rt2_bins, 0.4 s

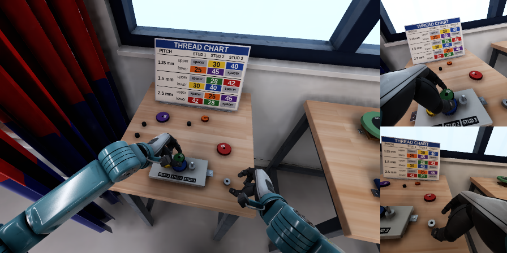R 366 -165 801, 36 45 -82, 78 -62 0, 28, tips 15 17 124, 15 76 125, 6 43 74. L 455 11 828, -3 -53 -85, -100 6 0, 20, tips 15 -21 124, 15 -68 126, 6 -45 64. Base. Head -4 50. Camera 156 -5 1331, 64 -4 -77, -7 -100 0

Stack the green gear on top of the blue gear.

0 128 128 128 128 128 128 182 128 128 128 128 128 128 128 128 128 129 128 123 128 128 128 241 128 128 128 128 128 128 128 128 128 128 128 128 128 128
